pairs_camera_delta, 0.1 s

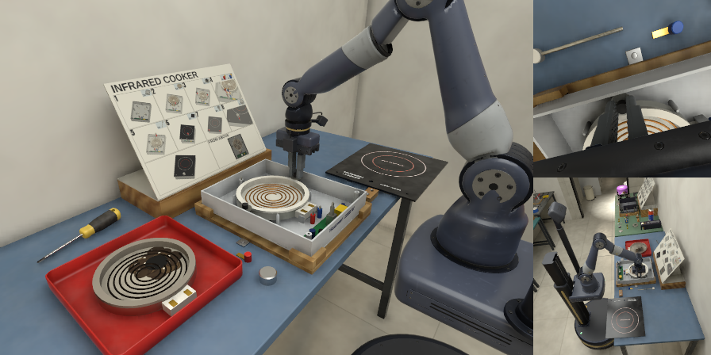R 83 -14 930, 0 89 45, 78 28 -56, 14. Base. Camera 466, 0 -89 -45

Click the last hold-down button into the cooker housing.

position x=+0 y=-2 z=+0 rotation rx=-0.1 ry=+0.0 rz=-0.1 grip=-14 | base forward=+0 left=+0 turn_left=+0.0
